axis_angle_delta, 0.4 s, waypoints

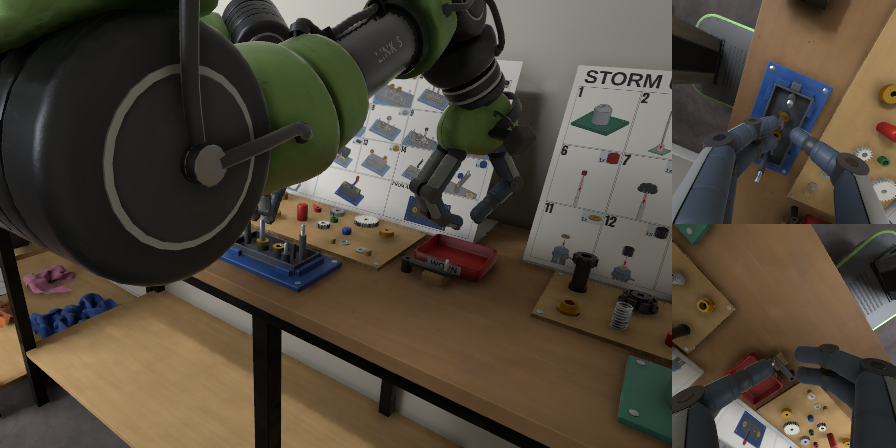R 451 -255 111, 0 0 -100, -82 58 0, 21, tips 0 -20 129, 12 18 130, -12 19 130. L 413 17 73, -12 2 -99, 96 27 -11, 12, tips 0 15 145, 12 -14 147, -12 -14 147. Base. Camera -50 -405 302, 78 51 -37, 56 -83 5

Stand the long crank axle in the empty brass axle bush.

right position: 0.0 0.0 0.0; gripper: 2.1; thumb: 0.0 0.0 0.0; index: 0.0 0.0 0.0; middle: 0.0 0.0 0.0
left position: 12.7 8.4 2.7; rotation: -0.02 -0.41 0.91 10.6; gripper: 1.2; thumb: 0.0 0.0 0.0; index: 0.0 -0.1 0.1; middle: 0.0 0.0 0.0
base: 0.0 0.0 0.0
